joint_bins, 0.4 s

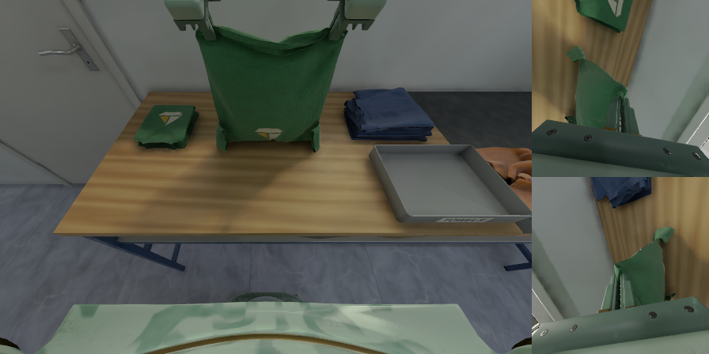R joints 119 32 -82 96 -140 108 118, 601 -138 347, 62 0 -79, -79 0 -62, 4. L joints 130 28 -98 93 111 -94 5, 603 112 346, 62 -1 -79, 79 0 62, 4. Torso joints 287. Base. Head 0 55. Camera 160 0 471, 57 0 -82, 0 -100 0

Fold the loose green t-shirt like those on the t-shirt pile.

127 128 128 127 128 127 127 4 127 127 128 126 128 128 127 6 128 129 128 128 128 128
